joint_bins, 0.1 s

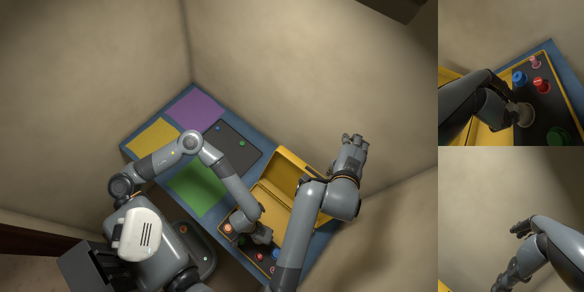R joints -30 145 61 79 122 -44 17, 648 -205 565, 44 16 -88, 83 29 47, 96, tips 17 -13 122, 29 106 123, 6 107 125, -18 107 121. L joints 105 19 -93 92 -105 42 -134, 397 -234 81, 6 3 -100, -49 87 0, 14, tips 15 -30 123, 25 -59 124, 6 -62 124, -14 -43 56. Torso joints 580. Camera 189 -209 1261, 27 33 -91, 77 -63 0

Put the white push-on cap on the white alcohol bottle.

128 128 128 128 128 128 128 255 128 128 128 128 128 128 128 128 128 128 128 128 128 128 128 128 127 128 128 1 128 128 128 128 128 128 128 128 128 128 128 128 128
